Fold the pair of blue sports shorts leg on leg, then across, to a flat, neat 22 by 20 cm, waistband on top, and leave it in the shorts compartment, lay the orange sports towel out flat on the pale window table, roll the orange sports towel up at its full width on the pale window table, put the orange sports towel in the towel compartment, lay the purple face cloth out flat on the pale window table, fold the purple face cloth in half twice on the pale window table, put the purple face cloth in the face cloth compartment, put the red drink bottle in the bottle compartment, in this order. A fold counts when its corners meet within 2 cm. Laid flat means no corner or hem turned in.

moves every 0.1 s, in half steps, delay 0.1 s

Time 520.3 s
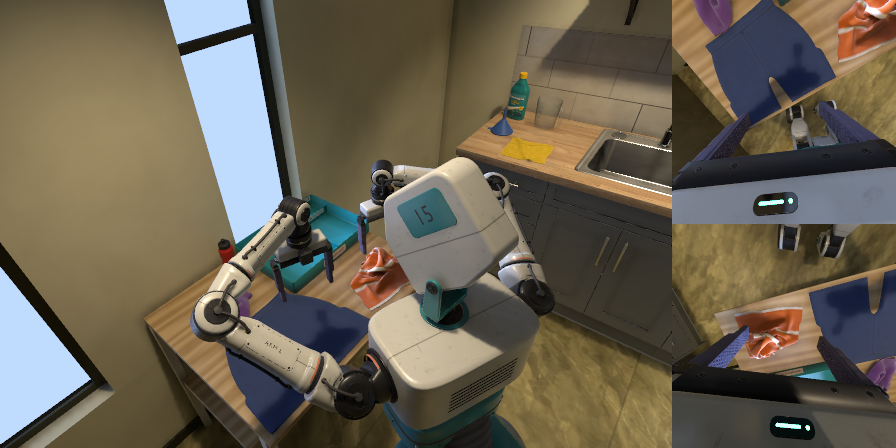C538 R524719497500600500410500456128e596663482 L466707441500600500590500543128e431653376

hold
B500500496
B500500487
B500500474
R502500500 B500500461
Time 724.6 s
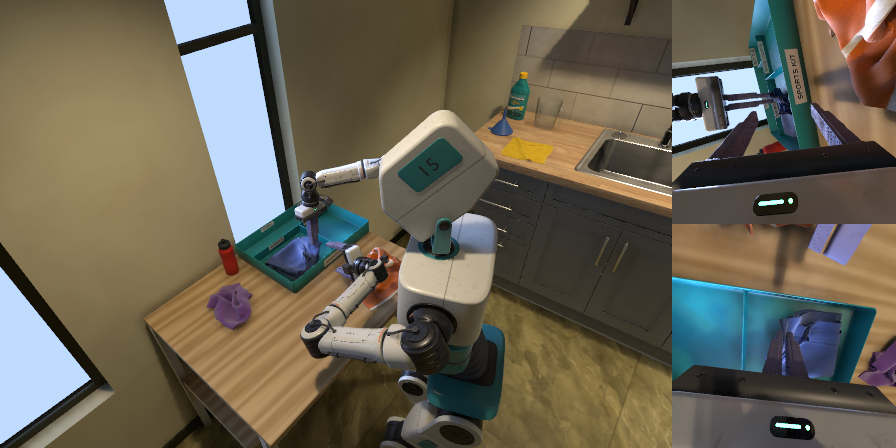C538 R462763555496599487434488426006e538685559 L480757527446541574524591467099e474727416

R513512507496500509500
R513512507496500509500
R513512507496500509500
R513512507496500509500
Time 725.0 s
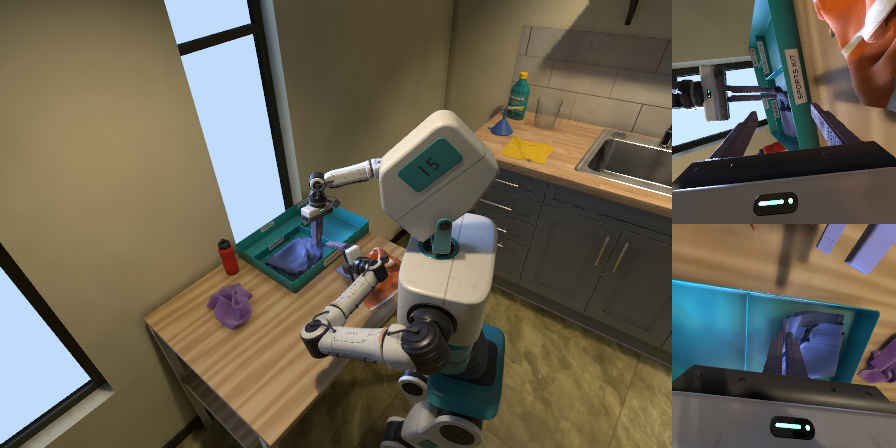C538 R464766556489598484435481427006e545687563 L480757527446541574524591467099e474727416

R511512507496502507500
R505508503
R502502500500500502500
hold
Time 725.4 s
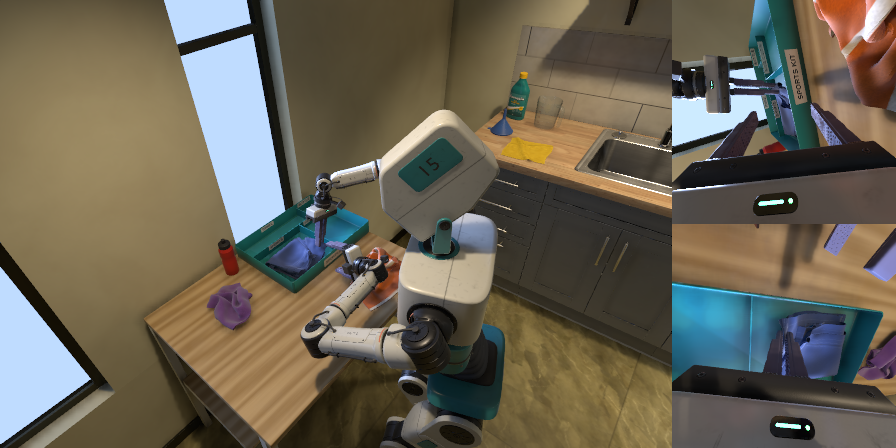C538 R466768557484597482435476428006e550688566 L480757527446541574524591467099e474727416

hold
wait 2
R501498502500500500529
R501496504
hold
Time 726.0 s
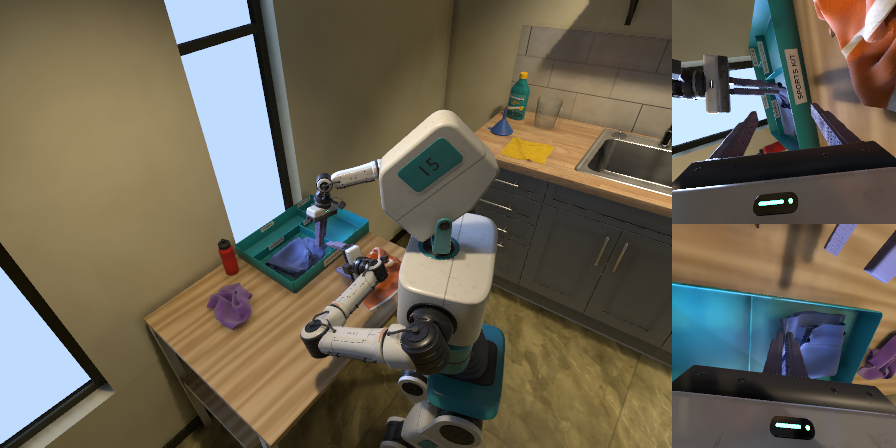C538 R466768557484597482436476427006e551688566 L480757527446541574524591467099e474727416

hold
hold
hold
hold
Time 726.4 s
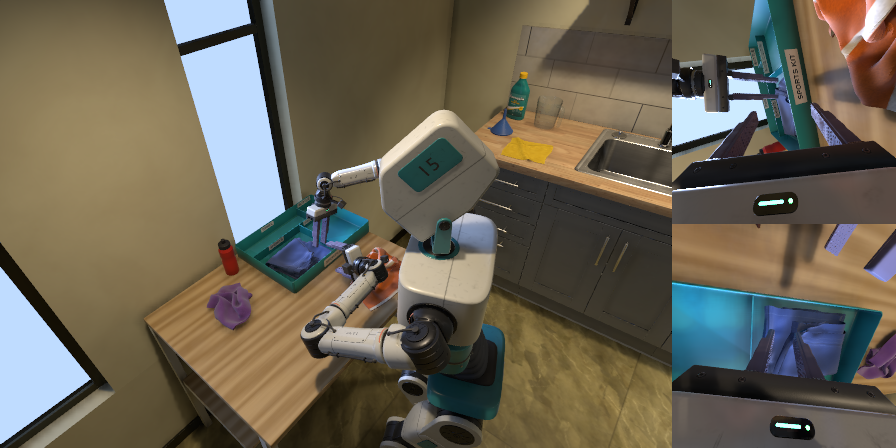C538 R466767557484597482436476427035e551688566 L480757527446541574524591467099e474727416

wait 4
R505486503500500498500 L491492477495500497500
R509474506499500496500 L483484457490500491500
R509468506499500496500 L481480450488500491500
R509470506501498496500 L483482451486500491500
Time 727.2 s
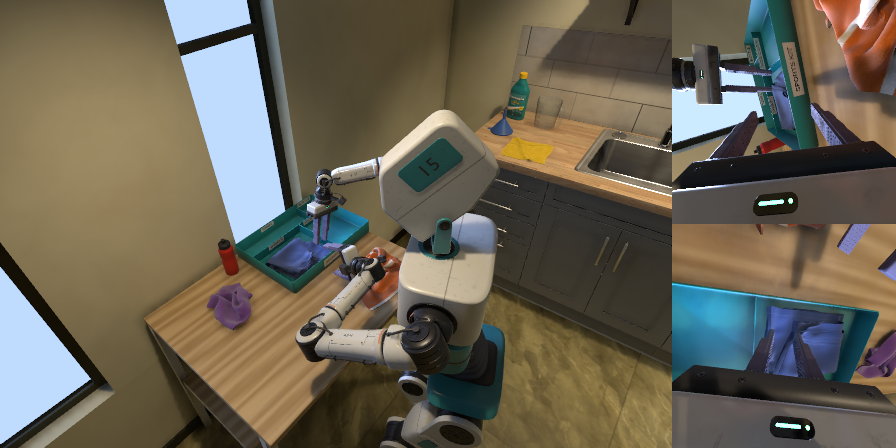C538 R468763558486597482435477427035e551687566 L478755521448547571528588463099e471725412

R511468507501498496500 L480482452486498491500
R509472506499500496500 L482484455488498491500
R505484503 L490490473493500494500
R502494500500500498500 L496496493
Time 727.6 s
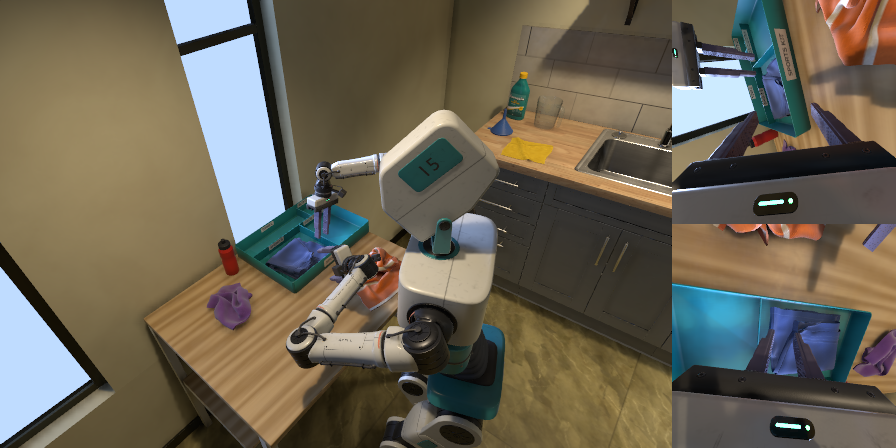C538 R470757560488598482435479427035e552685566 L474751511451556566534583455099e466720405

L500500500
hold
R500502500 L500500502499498498493
R499504498499502506500 L492500508500494490500
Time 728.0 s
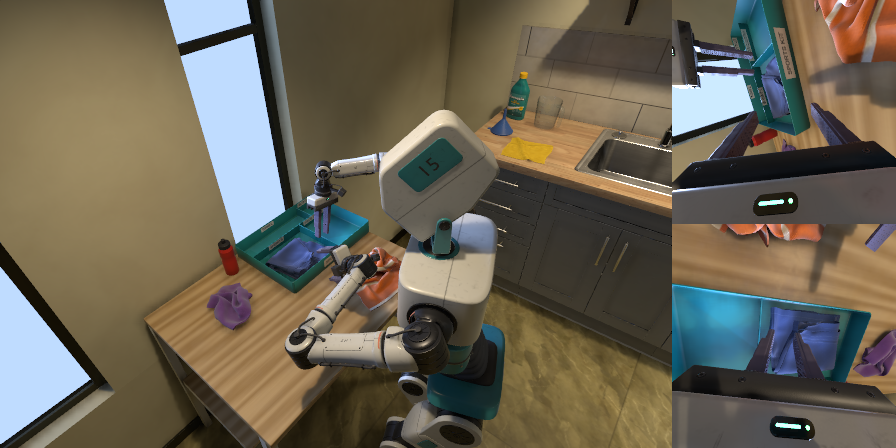C538 R470757560489598482435479427035e552684566 L474751510451557566534582454099e466720404

R497506497499504514500 L486500515503488480485
R497506497498506516500 L483500519503486476500e502500509
R495504495499506514497 L483500519504486474491
R495504495499506514500 L482500516504486474500
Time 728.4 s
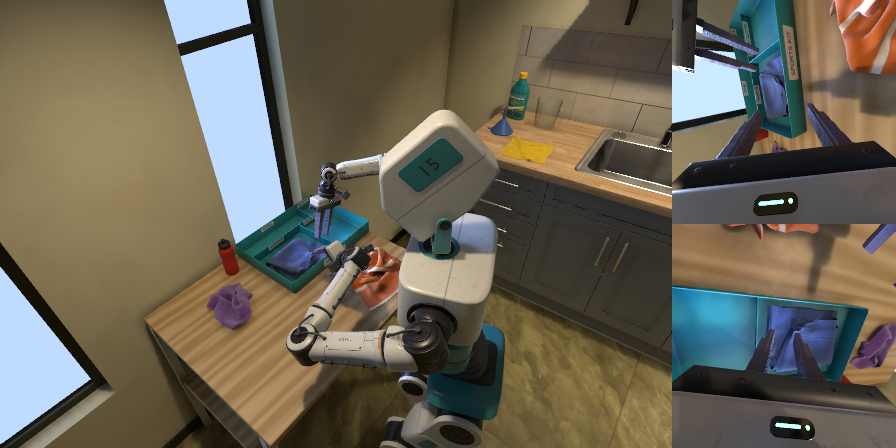C538 R469758559479596482435472429035e557685568 L471751514455563563550576459076e466720406

R495504495496506516500 L484500517505486477492
R495504495496504516500 L483500519505486477500
R495504495498504516500e529502507 L483500519503488476492
R495504495498506516500 L481500518503488476500
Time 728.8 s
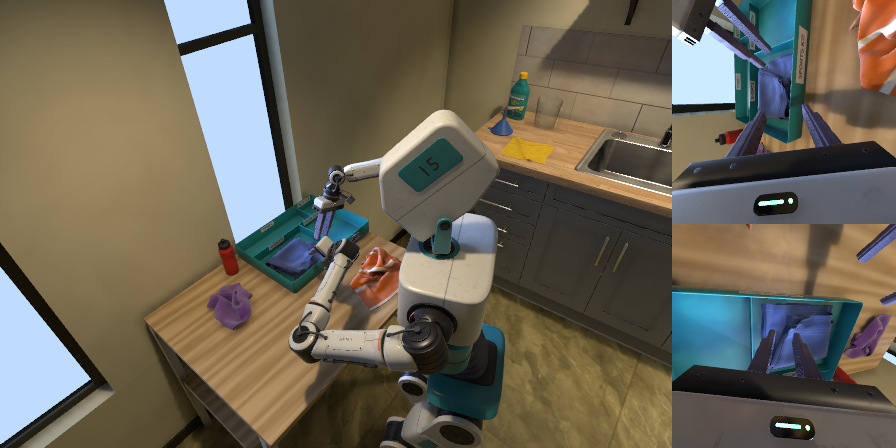C538 R468759558468593481436464433032e563687570 L467751518461569560568566468060e468721408

R495504495499506514500 L484498517504486474492
R497506495497506514500 L484500517504486474500
R497504495496506516500 L481500518505486477492
R495504495498506516497 L483500519505486477500
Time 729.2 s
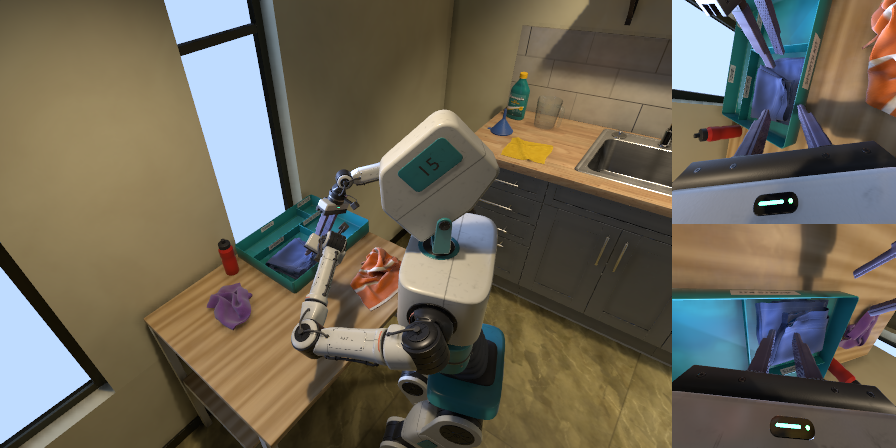C538 R467760557456588482437456436032e570688571 L463751521469575559582552478044e469722411

R495504495498504516497 L483500519503486476492
R495506495499504514497 L483500519503486476500
R495504497499506514500 L483498519503486476492
R497504495496506516500 L482498516505486477500
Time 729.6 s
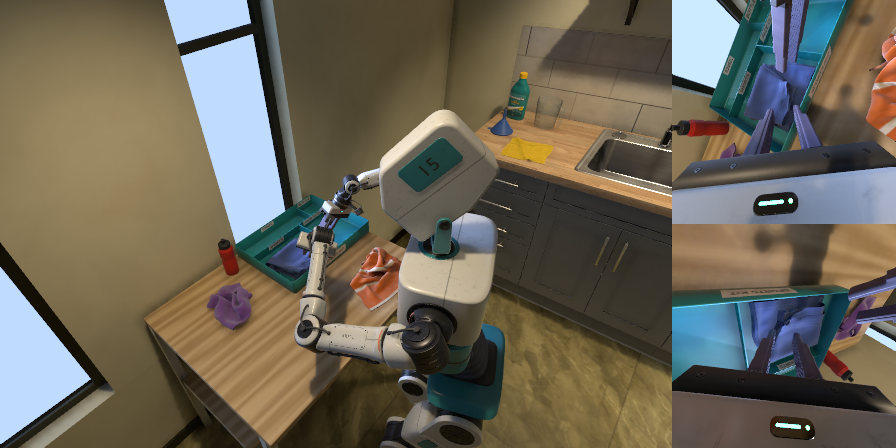C538 R466761555446582483440448439029e575691572 L460751526477578558593536488028e471722415

R497506495496506516500 L484498517505486477492
R495506495499506514500 L484500517503486476500
R495504495499504514500 L484500517503488478500
L490500510503492486500
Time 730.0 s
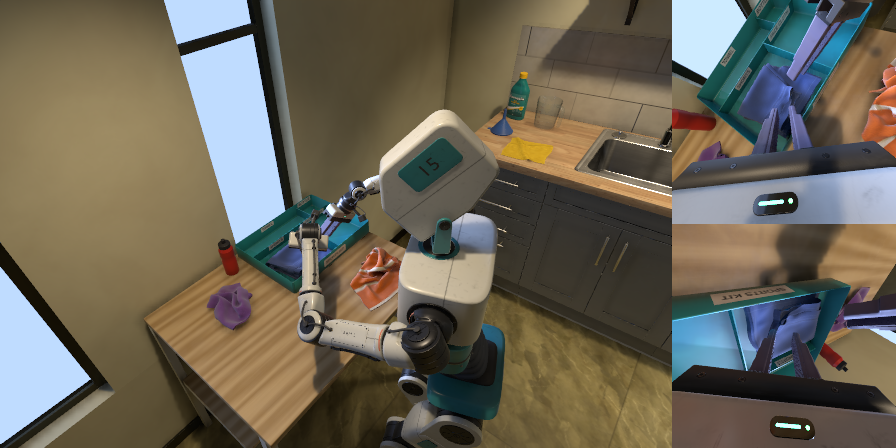C538 R465762555437576484444441442029e580693572 L457751529485580558598520498020e473721419

R500500500500502502500
L500500500
hold
R500500500
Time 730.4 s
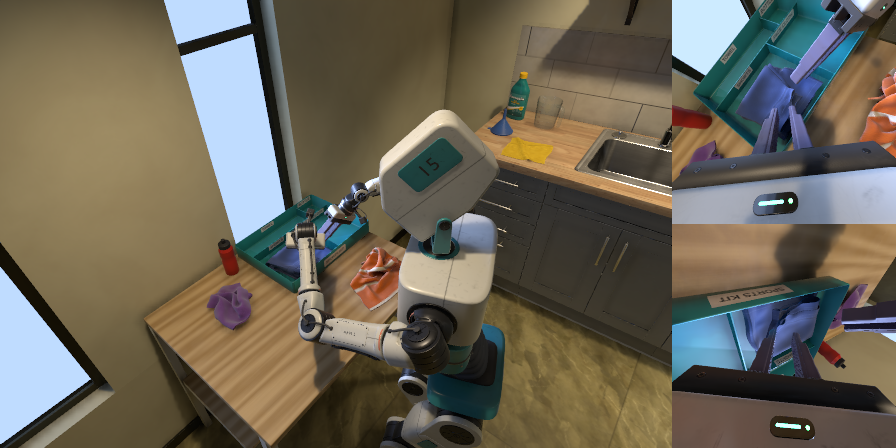C538 R465762554434573485445439443029e581693572 L456751530488580559599514502020e473721420

R499500498 L498500500 B500500499
B500500498
R499500498500498500500 L499500498 B500500497
R497500497 L497500495 B500500496
R495500497 L495500495500498500500 B500500494
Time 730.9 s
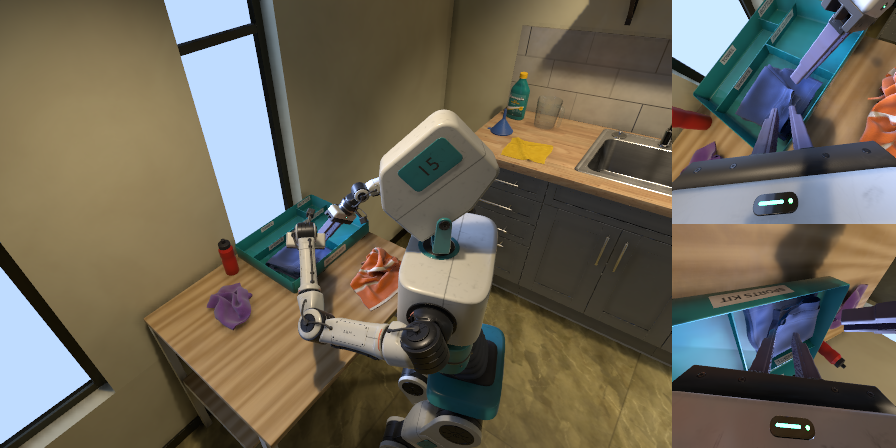C538 R465762555434573484445439443029e582693572 L456751531488580559599514501020e473721420

R493500494500498500500 L493500494 B500500493
R492500492 L494500492500498500500 B500500491
R488502489500498500500 L490500490500498500500 B500500490
R486500489500496500500 L489500487500496500500 B500500489
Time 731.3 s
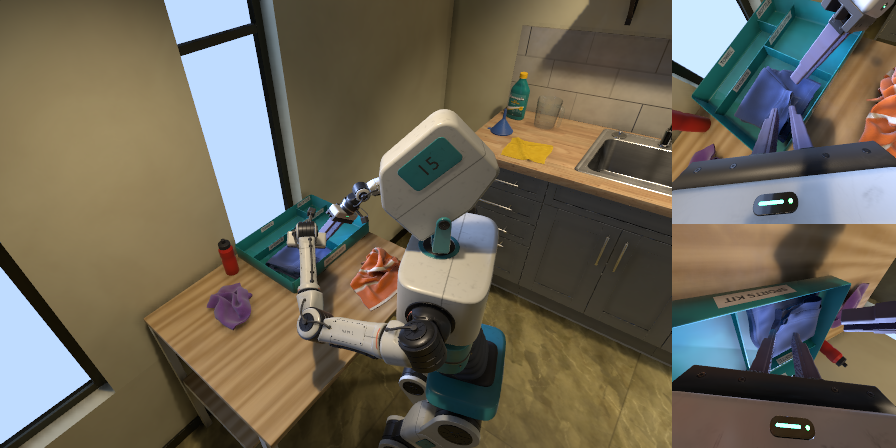C538 R466762555434573485444439444029e583693572 L457751532489580559599514500020e472721421

R485500486500496500500 L487500485500496500500 B500500489
R483500484500496500500 L486500482500496500500 B500500487
R479500483500496502500 L484500480500496500500 B500500486
R479500483500494502500 L484500480500494500500 B500500485
